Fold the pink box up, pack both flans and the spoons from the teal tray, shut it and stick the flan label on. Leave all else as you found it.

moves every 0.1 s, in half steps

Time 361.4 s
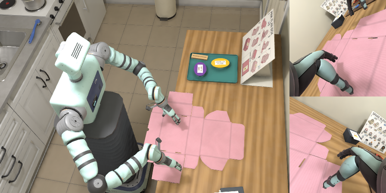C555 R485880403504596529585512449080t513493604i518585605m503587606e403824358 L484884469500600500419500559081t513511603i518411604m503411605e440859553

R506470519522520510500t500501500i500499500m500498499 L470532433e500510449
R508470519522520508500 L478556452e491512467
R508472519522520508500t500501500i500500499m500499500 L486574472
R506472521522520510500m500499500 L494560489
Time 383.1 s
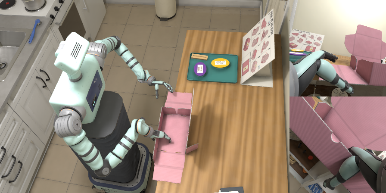C555 R470900448506600499599494487081t514494603i518589604m504589605e395868395 L476891522528537412409539488081t513511603i518411604m503411606e400847600

L500498498
Rm500480502
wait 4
Rm499481502
hold
hold
hold
Rm500481502
hold
Rt499500500
hold
Rm500482502
hold
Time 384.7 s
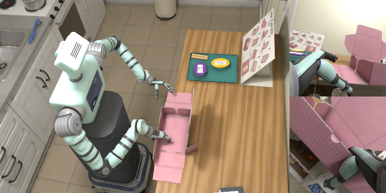C555 R470900448506600499599494487081t514494603i518589604m503589605e395867395 L476891522528537412409539487081t513511603i518411604m503411606e400847600

hold
hold
Rt501500500
hold
hold
hold
hold
Rm500483502
hold
hold
hold
hold
hold
Rm499483502
hold
hold
hold
hold
Rm500484502
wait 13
Rt499500500
Rm500484502
hold
hold
hold
Rt501500500
hold
hold
hold
Rm499485502
hold
hold
hold
hold
hold
hold
hold
hold
Rm500484502
hold
hold
L479512506487500497500
L450534514465500491500
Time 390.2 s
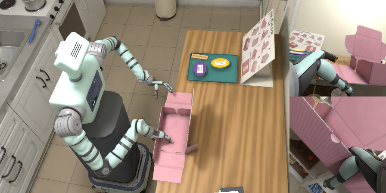C555 R470900448506600499599494487081t513494603i518589604m503590605e395868395 L476891522529536411409540487081t513511603i518411604m503411606e399847600

L440548517457502490500
Rm500485503 L449554513457502490500
L465560507458504492500
L476566501460506494500
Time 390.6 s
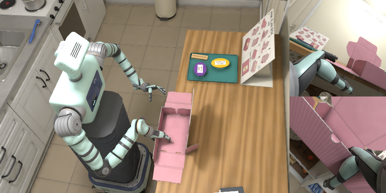C555 R469900448506600499599494487081t513494603i518589604m503590605e395868395 L463903526529500404412539474081t513511603i518411604m503411606e398858591

L497556496474506495500
L519542494
L531524492498500500500
Rm500484503 L537508490
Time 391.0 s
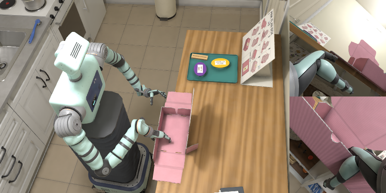C555 R469900448506600499599494487081t514494603i518589604m504590605e395868395 L465912526526488404412539472081t513511603i518411604m503411606e404867577

L541498491
L543494491
Rm499484502 L534480495508500498500
L518458500517502492500
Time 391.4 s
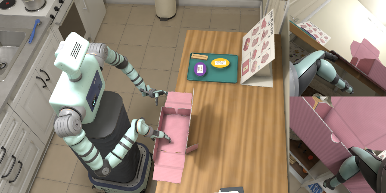C555 R469900448506600499599494487081t514494603i518589604m504590605e395868395 L474911524526490404412540473081t513511603i518411604m503411606e409866576

Rm499484502 L512448508526504486500
L512448510535508482500
L514452509541512479500
L515456505540514477500
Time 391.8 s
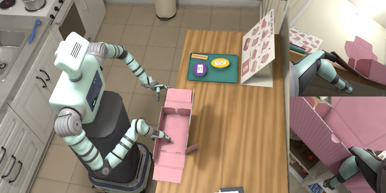C555 R469900448506600499599494487081t513494603i518589604m503590605e395868395 L476901526520511403417555489081t513511603i517412605m503411606e410856589

Rm500484502 L518456498537516474500
L519454494536520474500i501498499
L523450491534522475500
L524448487531522473500
